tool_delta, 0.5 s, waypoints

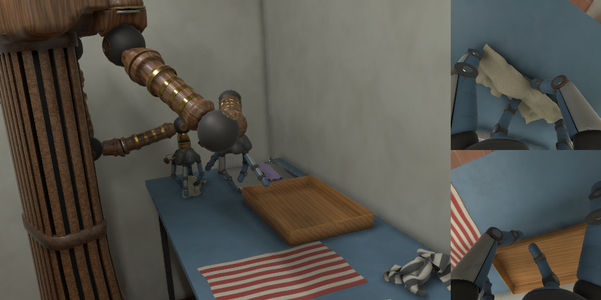R -6 537 1566, -1 100 1, 71 0 70, 24, tips 0 -22 179, 146 0 157, 0 22 179, -144 0 159. L -228 702 2032, 0 100 0, -100 0 2, 33, tips 0 26 179, 117 0 177, 1 -26 178, -118 0 176. Base. Camera 725, -2 26 97, 100 8 0

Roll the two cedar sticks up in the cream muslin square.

R500500500500500500499t500500500i500500500m500500500r498500498 L500500478500500500478t500491496i499500500m499513494r502500501 B500500500
